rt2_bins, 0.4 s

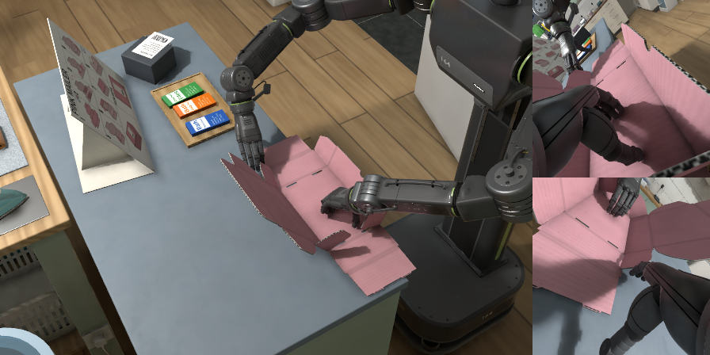R 570 -249 880, 1 0 -100, 25 97 0, 81, tips 12 -31 89, 14 105 93, 2 111 91, -11 111 88, -26 106 69. L 490 48 874, 1 0 -100, -16 99 0, 56, tips 13 -3 104, 17 -74 105, 3 -69 105, -10 -74 102, -23 -75 91. Base. Camera 1077 807 2089, -30 -59 -75, -87 50 -5

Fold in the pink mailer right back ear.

0 94 156 138 128 128 102 0 128 128 128 129 129 127 128 128 128 128 128 128 128 128 128 128 128 128 128 128 128 66 127 127 128 129 129 128 128 125 128 128 128 128 128 128 128 128 128 128
